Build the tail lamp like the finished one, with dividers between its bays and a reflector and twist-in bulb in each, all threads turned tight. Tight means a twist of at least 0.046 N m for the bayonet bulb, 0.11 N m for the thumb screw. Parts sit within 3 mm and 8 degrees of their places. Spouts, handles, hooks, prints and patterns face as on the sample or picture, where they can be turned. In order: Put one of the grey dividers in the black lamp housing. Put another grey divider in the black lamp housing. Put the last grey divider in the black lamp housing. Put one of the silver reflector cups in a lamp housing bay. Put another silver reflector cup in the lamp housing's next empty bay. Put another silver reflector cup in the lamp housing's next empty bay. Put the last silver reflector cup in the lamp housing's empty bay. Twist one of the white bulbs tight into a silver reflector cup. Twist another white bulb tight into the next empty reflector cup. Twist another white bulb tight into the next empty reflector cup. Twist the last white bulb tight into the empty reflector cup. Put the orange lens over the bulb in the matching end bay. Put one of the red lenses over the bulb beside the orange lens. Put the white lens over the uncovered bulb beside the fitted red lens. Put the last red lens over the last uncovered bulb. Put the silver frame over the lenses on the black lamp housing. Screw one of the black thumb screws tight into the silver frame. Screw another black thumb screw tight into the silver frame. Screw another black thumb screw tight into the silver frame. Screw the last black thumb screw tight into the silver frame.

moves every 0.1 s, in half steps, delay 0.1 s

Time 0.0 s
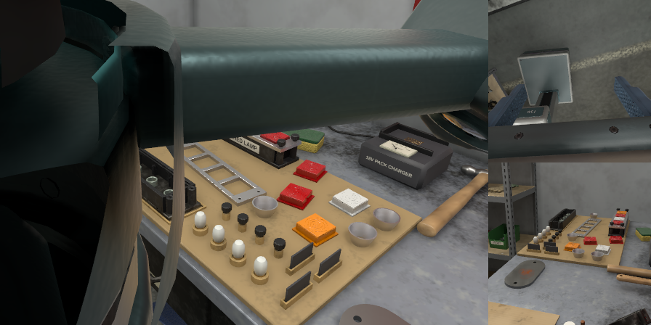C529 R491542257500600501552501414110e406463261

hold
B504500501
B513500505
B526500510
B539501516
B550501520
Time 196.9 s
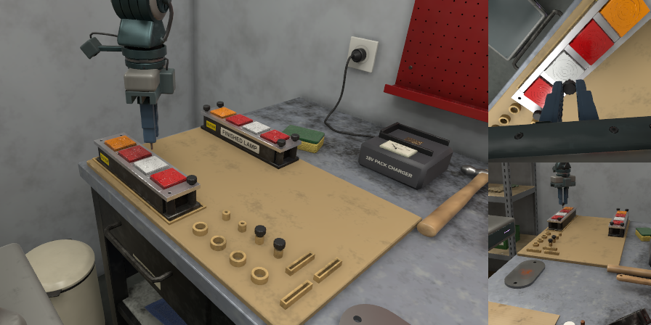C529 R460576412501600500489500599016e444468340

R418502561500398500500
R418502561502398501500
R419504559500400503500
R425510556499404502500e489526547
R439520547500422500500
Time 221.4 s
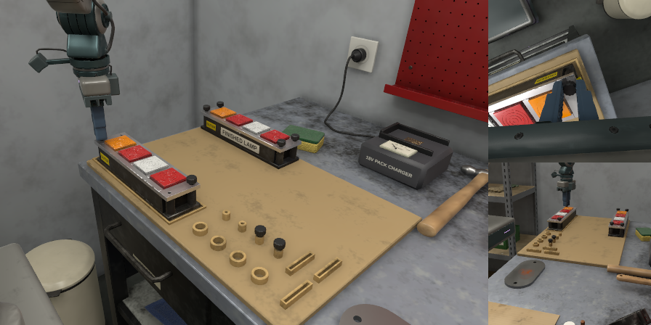C529 R431587433500600500467500594016e433479360

R500500500501616498500
R501500498502616501500e466504499
R501500498503616500500
R501500498501616498500
R501500498500616500500
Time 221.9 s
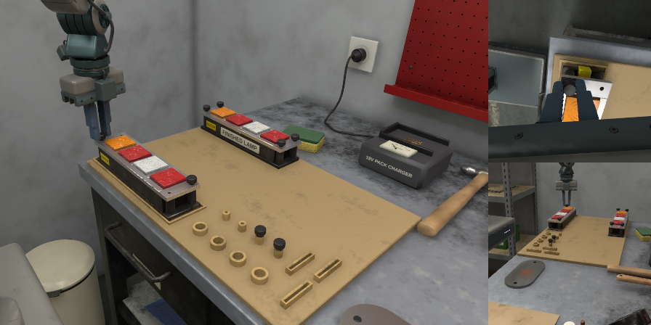C529 R431587433500600500564500577016e425480359

R501500498500616500500
R501500498501616498500e462510501
R501500498501618498500
R501500498501618498500
R501500498500616500500e462514501
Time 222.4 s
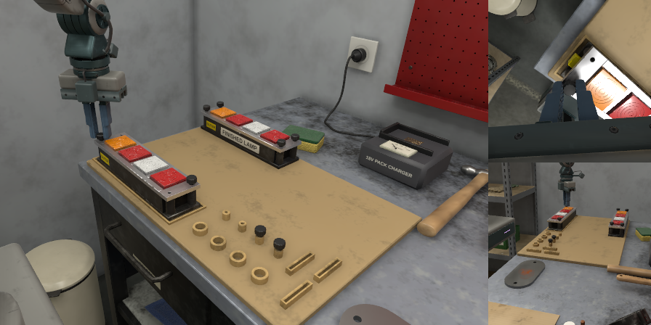C529 R431587433500600500599500485016e416482360

R501500498501616498500
R501500498501616498500
R500500500503616500500
R500500500503616500500e456520502
R500500500503616500500
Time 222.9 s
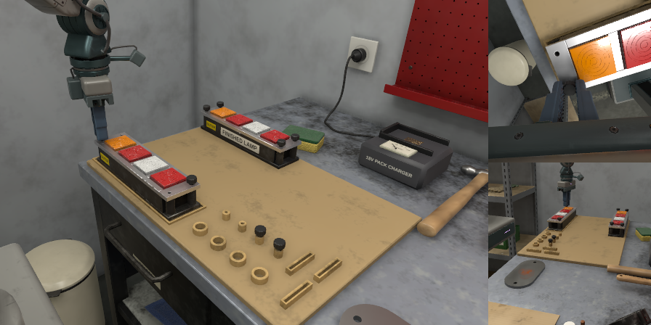C529 R432587433500600500539500408016e407486360

R500498500501616498500
R500498500501618498500
R500498500503618500500e458530503
R500498500503616500500
R502498501502616497500
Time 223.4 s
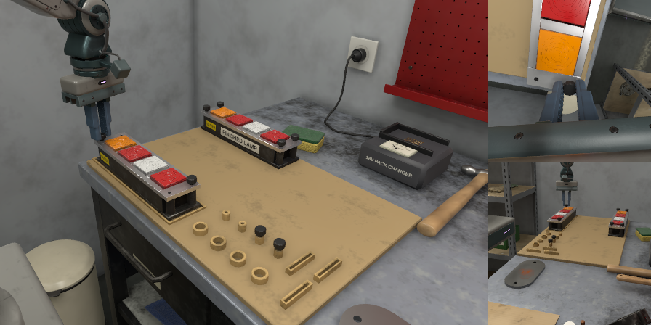C529 R431587433500600499440499420016e397492361

R502498501502592497500
R502498501501548498500
hold
hold
R502498501501500498515
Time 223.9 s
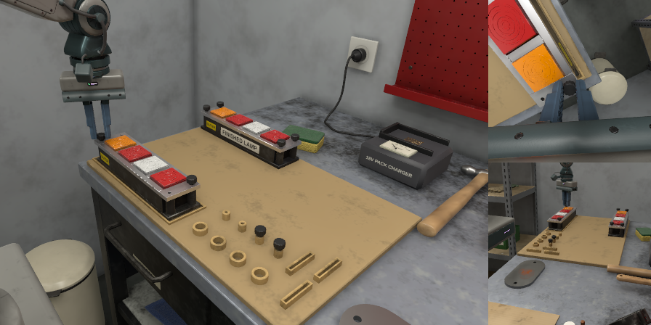C529 R431587433500600499405500470016e391497362

hold
hold
hold
R501502498500492500500
R501500498499454502500e511488499
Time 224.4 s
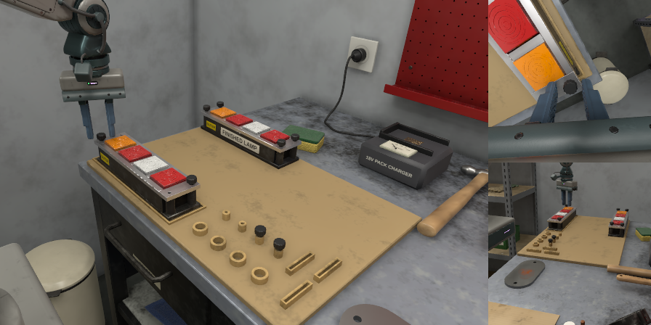C529 R431587433501600500405500470031e391497361

R501500498499412502500
R500498500499388502500
R500498500500384500500
R500498500500382500500e536474495
R500500500498384499500
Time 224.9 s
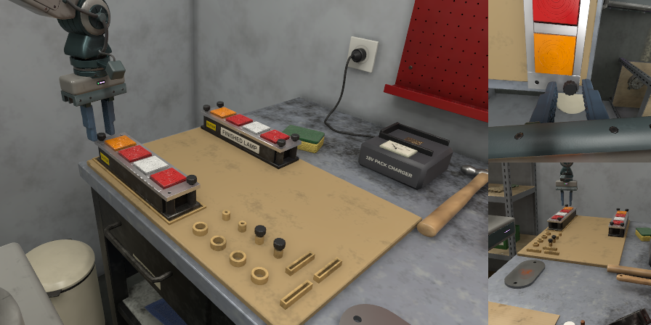C529 R432587433500600500448500415031e398491361

R500500500497384500500
R500498500497384500500
R501498498499382502500
R498498499500382500500e535482497
R498500499500384500500
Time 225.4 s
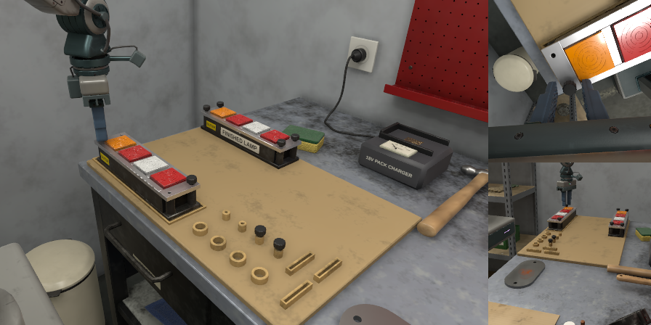C529 R432586433500600500556500417031e410484360

R500500500498384499500
R500498500497384500500
R500500500497384500500e534490501
R500500500499384502500
R500500500499384502500
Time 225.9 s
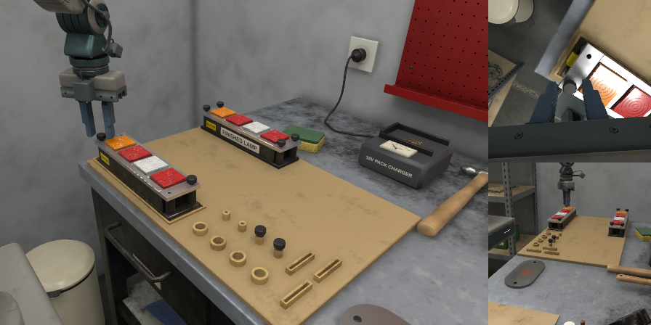C529 R431586433500600500600500494031e417482359

R501498498500384500500e531492499
R500500500500384500500
R498500499500384500500
R500500500498384499500
R501500498498384499500e529498502
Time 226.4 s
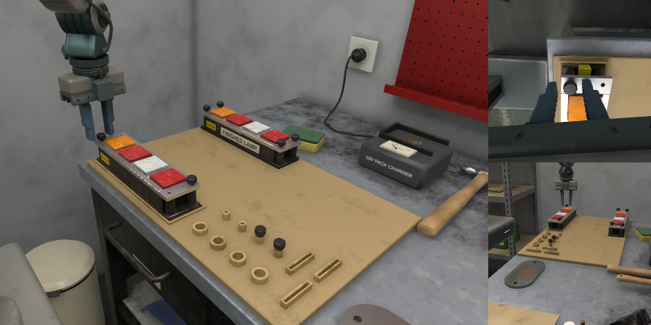C529 R431586433500600500557500582031e426480359

R500500500499384502500
R500500500499384502500
R501500498500384500500e527498501
R498500499500384500500
R498500499500384500500
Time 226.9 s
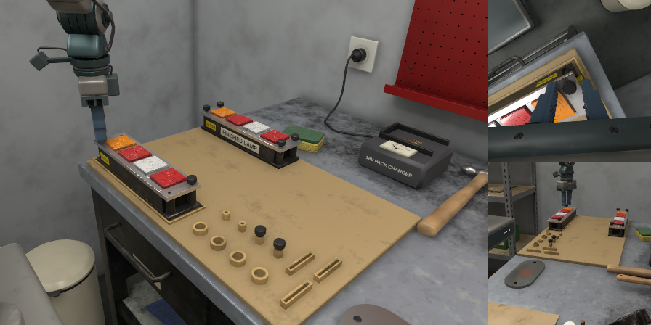C529 R432586433500600500459500591031e434479360

R502500501500384500500
R501500498500390500500
R498500499500428500500e513502503
hold
R499500502500496500500
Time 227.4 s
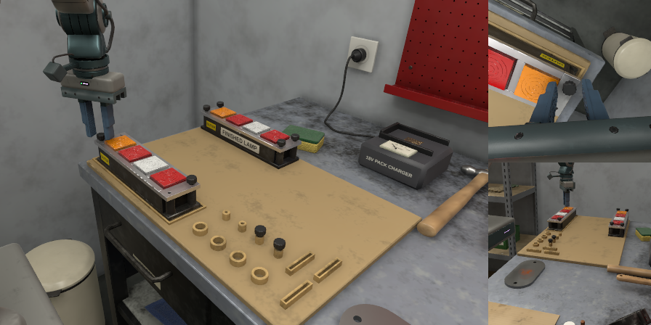C529 R432586432500600500403500523031e441479360

R502500501500500500480
hold
hold
hold
R498500499500508500500
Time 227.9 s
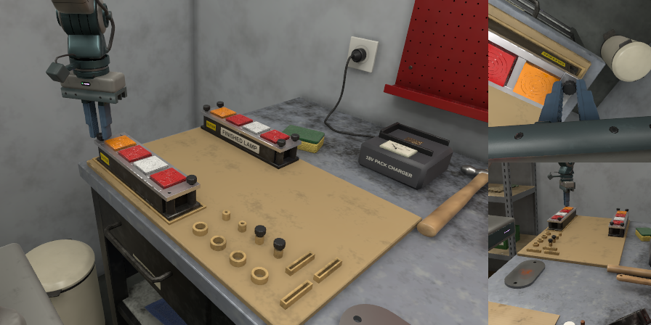C529 R432587433500600500402500521017e441479360

R498500499500546500500
R500500500500588500490
R500500500500612500500
R500500500500616500500
R500500500500616500500e464500498
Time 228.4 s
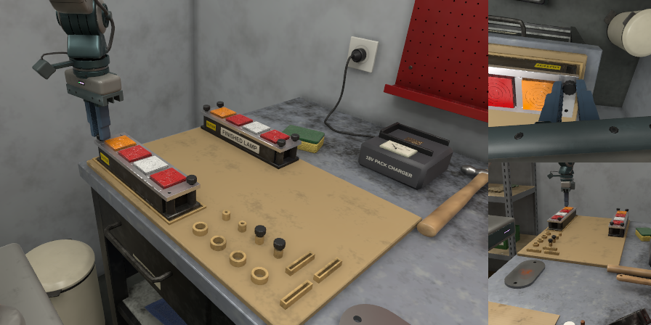C529 R432587433500600500425500566016e437479360

R500500500502616501500
R500500500503616500500
R500500500501616498500
R501500498500618500500
R501500498502618501500e466504499
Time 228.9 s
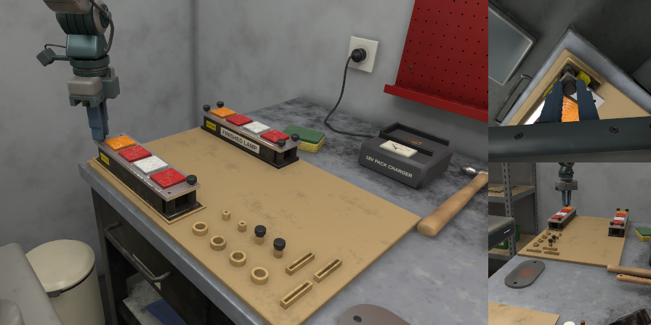C529 R431587433500600500517500599016e429479360

R501500498501616498500
R501500498501616498500
R500500500501618498500
R502500501502618501500
R502500501502618501500e462510501
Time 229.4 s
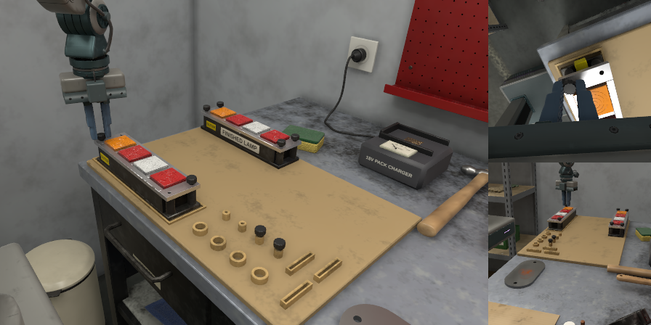C529 R431587433500600500593500536016e421481359

R502500501501618498500
R503500500501618498500
R503500500501620498500
R503500500503620500500
R503500500501620498492e456520502
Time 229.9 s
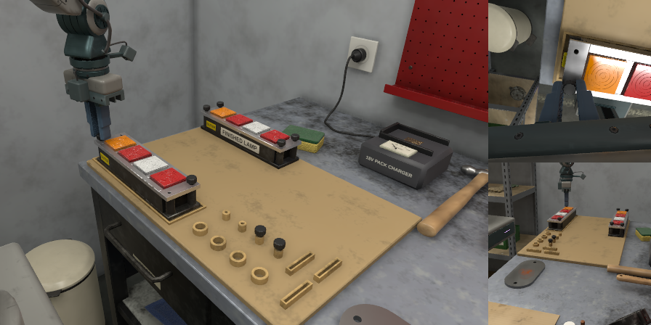C529 R431587433500600500580500439017e412483360

R501500498500618500492
R501500498500618500492
R501500498501618498500e456526504
R500500500501620498500
R497500500501618498500
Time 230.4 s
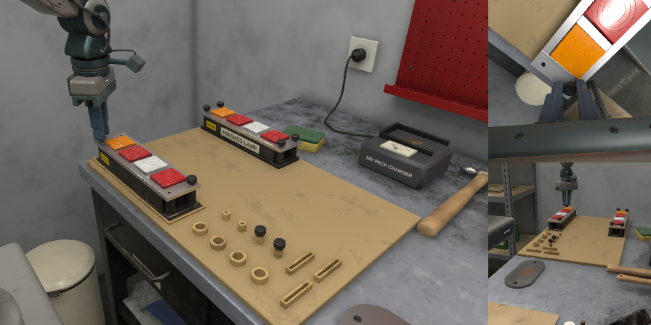C529 R432587433500600500489500401017e402489360

R499500502503616500500e459530504
R502500501503618500500
R502500501503612500500
R502500501503574500500
hold
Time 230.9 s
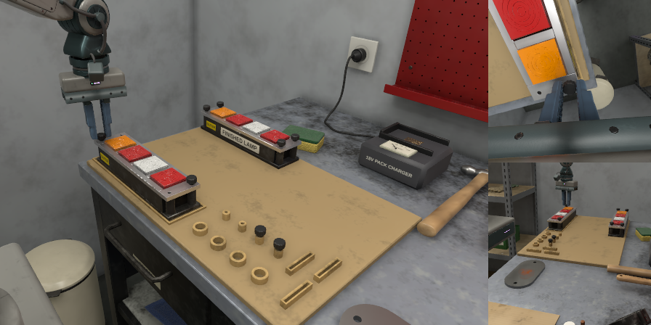C529 R431587433500600500410500457016e392496361

R503500500500508500500
hold
hold
R503500500500502500511
hold
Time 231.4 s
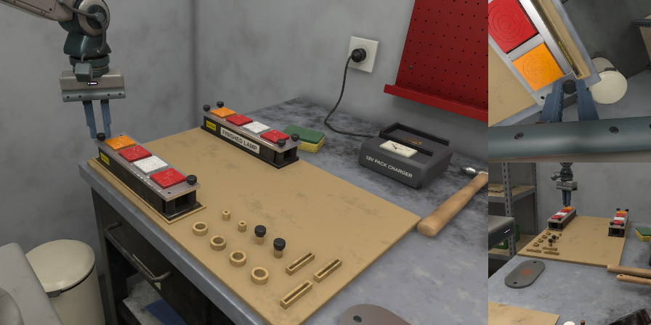C529 R431587433500600500405500469016e391497362

hold
hold
R498498499500498500500
R502486497500496500500
R509472492500490500500
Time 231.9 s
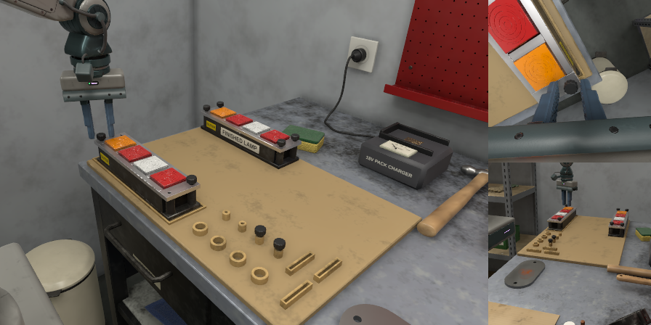C529 R432586433500600500405500469027e391497362

R530462478500472500500e517470481
R552460459500450500500
R573472445500432500500
R585484434497422500500
R590496433497416500500
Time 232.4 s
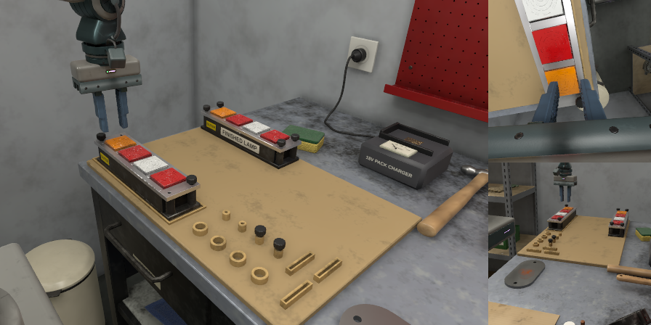C529 R443578424500600501424500436027e398487356

R588498431498414499500
R588500431498414499500e572456472
R589500430497414500500e572462472
R590500433497414500500e573466473
R590498433499414502500e573470470
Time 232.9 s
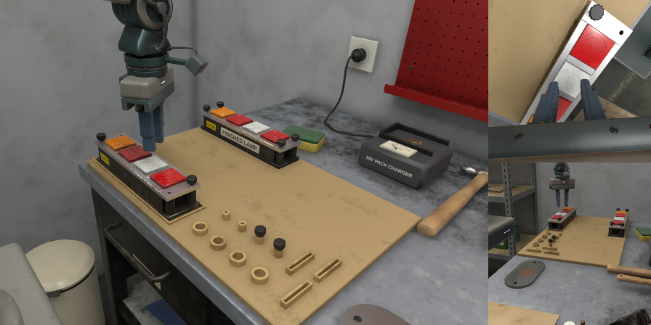C529 R466578406500600500488500401027e417475349

R590498433500414500500
R590500433498414499500
R588500431498414499500
R588500431497414500500
R588500431497414500500
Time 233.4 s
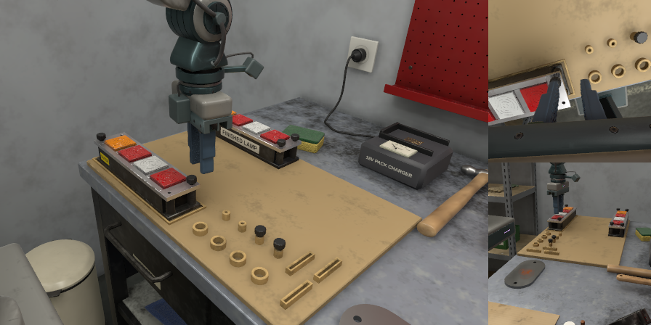C529 R489578389500600500560500420027e435468341

R588504434497416500500
R583522438500420500500e548506507
R573540445500430500500
R548554461498452499500
R526556479498474499500
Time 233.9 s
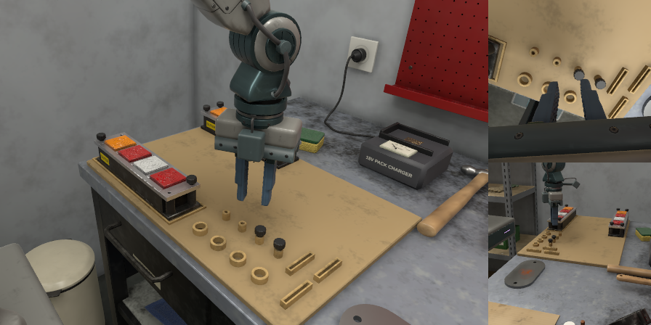C529 R509584374500600500597500475027e449469340

R508542493500490500500
R503522500
hold
hold
hold
hold
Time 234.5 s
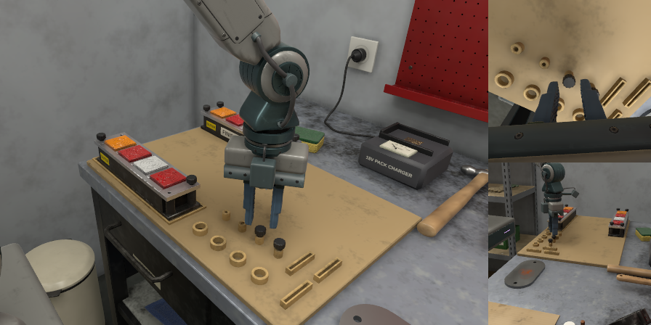C529 R511591372500600500598500482027e454472345

R500508500
R497516500
R497522500
R500520500
hold
R500504500500500500484
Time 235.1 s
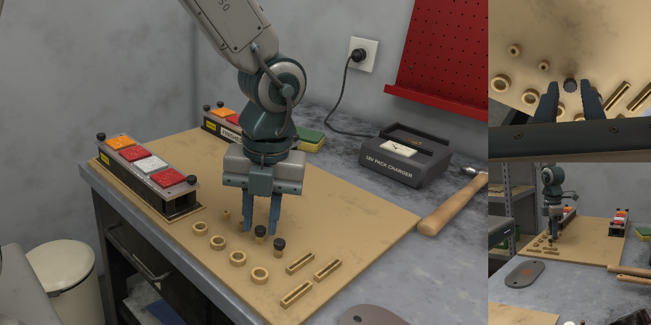C529 R511595372500600500598500482027e455473347

hold
hold
hold
R501498498
R501486498
R500468500500496500490
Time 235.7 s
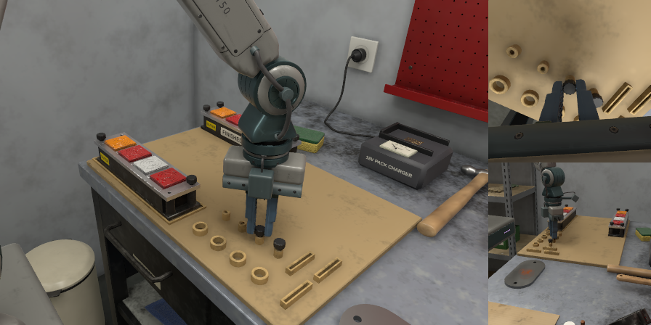C529 R511595372500600500598500482016e455473347

R492440504500484500500
R484420508500468500500
R471424511500442500500
R461444515499420502500e476478446
R455468519497408500500e482484461
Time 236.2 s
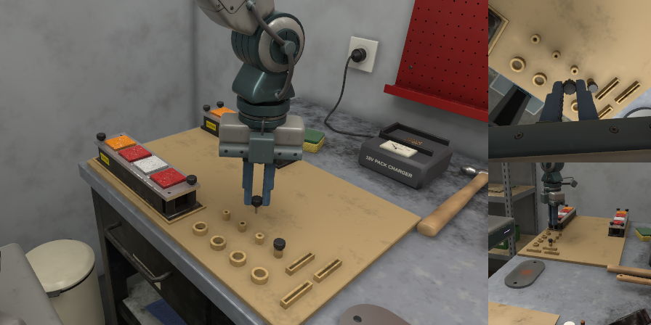C529 R508580373500600501600500504016e450467336

R454482520498406499500e488488470
R454492518500406500500e491492476
R455496516500406503500
R454498518499406502500
R454500518499406502500
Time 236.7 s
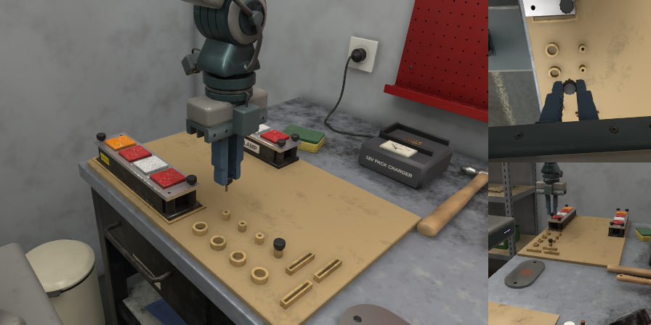C529 R496576378500600500564500577016e447464328

R454500518500406500500
R454500518500406500500
R455502516500406500500
R455506516499406502500
R455508519499406502500
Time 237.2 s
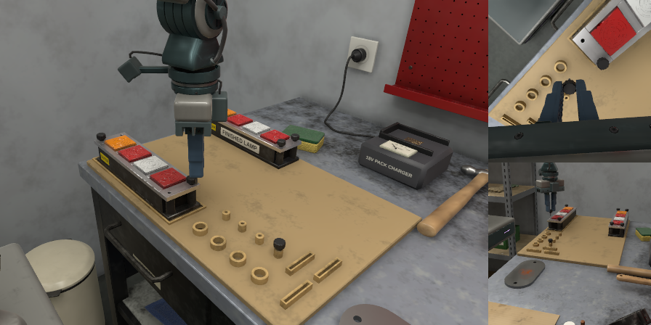C529 R485576382501600500486500599016e445463325

R455512519500408500500
R463520515502424501500
R473526509500444503500
R486522505499470502500
R496514502
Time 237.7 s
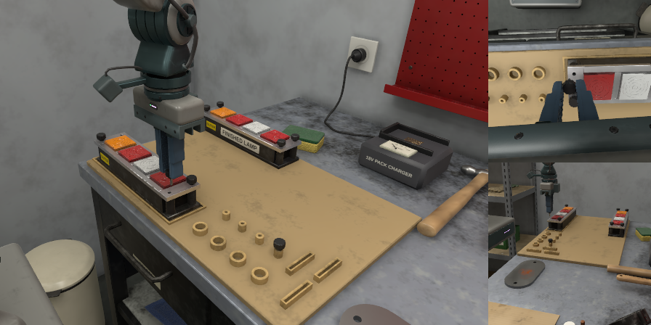C529 R475580386500600500425500566016e445464327

R500504500501498498500
hold
hold
hold
R500506503
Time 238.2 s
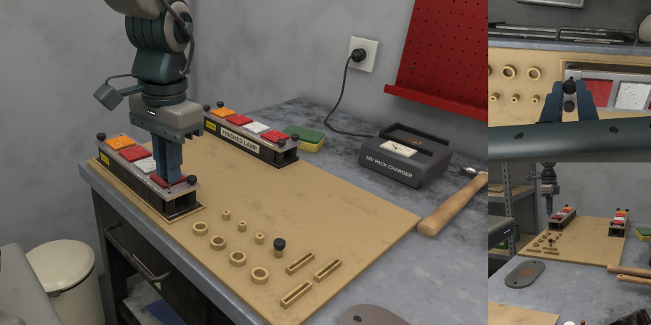C529 R474581386500600500422500562016e445464328

R499512504
R499512504
R497510500
R498510499e494502511
R498514499
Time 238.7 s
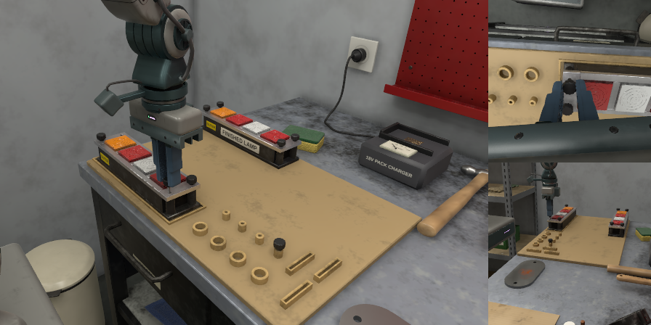C529 R474584387500600500422500562016e446465330

R498516499
R498516499499508502500
R498512499499546502500
R498512499499588502500
R498506499500612500500
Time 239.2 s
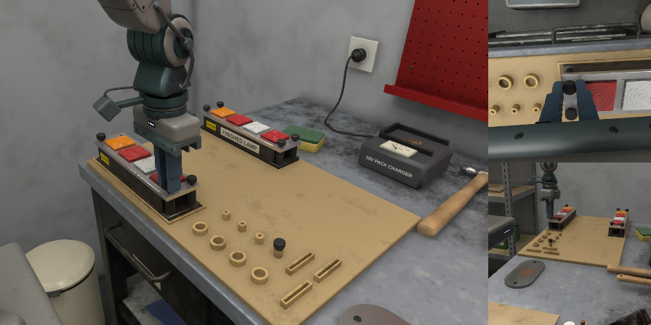C529 R474586387500600500436500577016e445465332

R498506499500616500500
R498506499500618500500
R498506499500618500500e481504511
R498506499501618498500
R498506499501618498500
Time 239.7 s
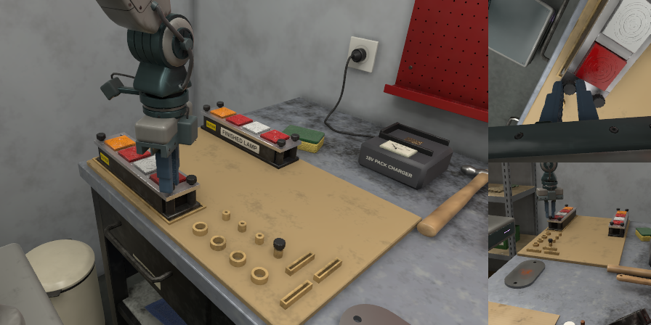C529 R474586387500600500531500595016e442466334

R498504499500618500500
R498504499502618501500
R498504499502618501500e477504513
R498504499500618500500
R498504499500618500500
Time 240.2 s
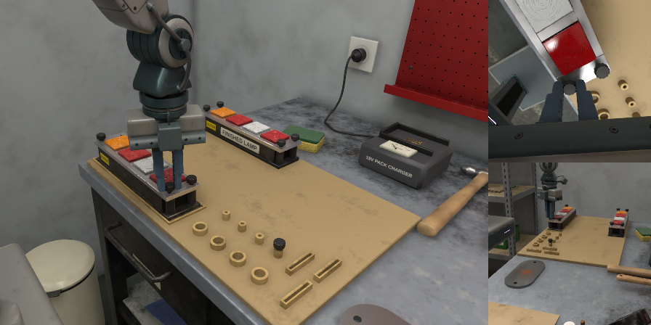C529 R474586387500600500597500522016e438466336

R498504499500620500500
R498504499501620498500
R498504499501618498500e468508518
R498502499501618498500
R500502497500618500500
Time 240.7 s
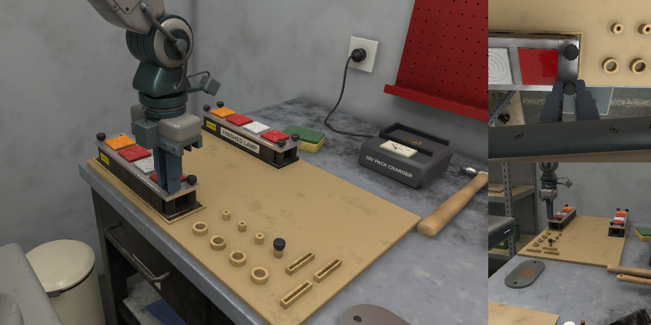C529 R474586387500600500569500428016e432468339

R500502497500618500500e459516524
R500502497501618498500
R500502497501618498500
R500502497501618498500e447528533
R500502497501618498500
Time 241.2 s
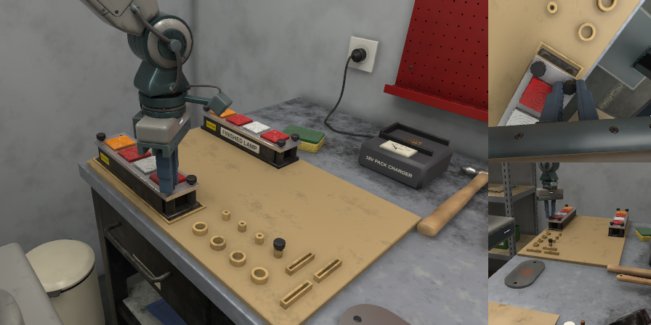C529 R474587387500600500474500403016e421471344

R500500497501620498500
R501500496501620498500e441542538
R501500496501618498500
R501500496501618498500
R501500496501610498500
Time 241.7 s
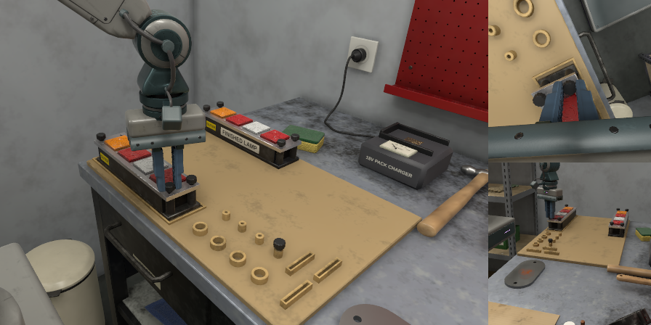C529 R474587387500600500402500483016e405483356

R501500496500572497500
R501500496498530499500
hold
R501500496500502500500
hold
hold
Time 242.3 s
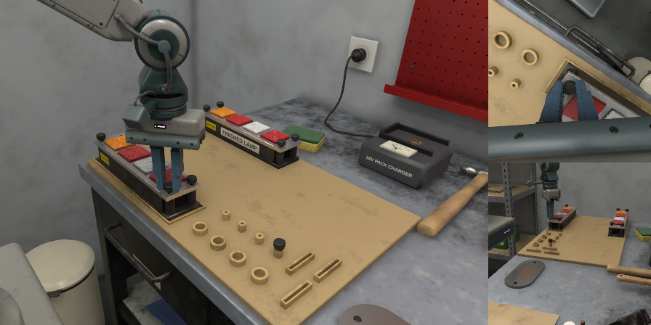C529 R474587387500600500401500514016e401487358

R500500497498500499515
hold
hold
hold
R500500500500492500500
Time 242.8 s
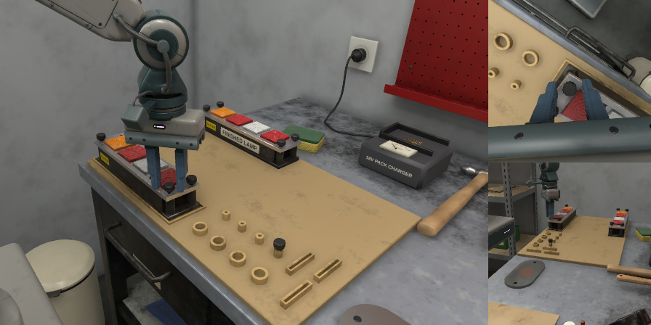C529 R474587387500600500401500515031e401488359

R498500499500454500500e515482487
R498500499499414502500
R501498498499390502500
R502498501499384502500
R500498500499382502500
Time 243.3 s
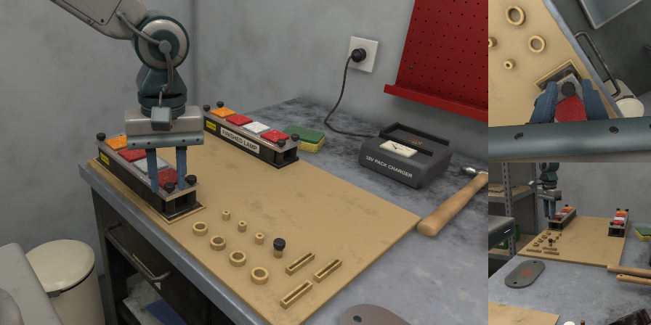C529 R474587387500600500406500465031e407481354

R500500500499382502500e552464465
R500500500500384500500
R500500500500384500500
R500498500499384502500
R502498501497384500500e543482477
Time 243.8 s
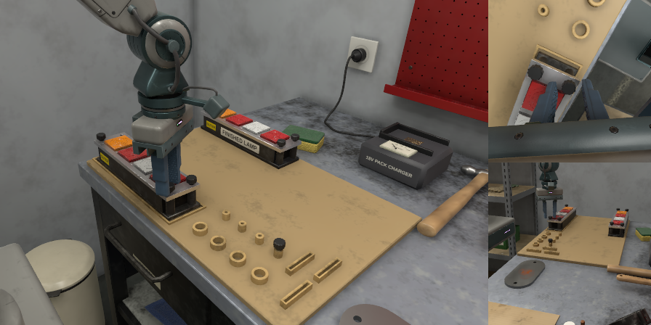C529 R474587387500600500482500402031e421472344

R502500501498384499500
R497500500499384502500
R500500500499384502500e532490484
R500500500499384502500
R498502499500384500500
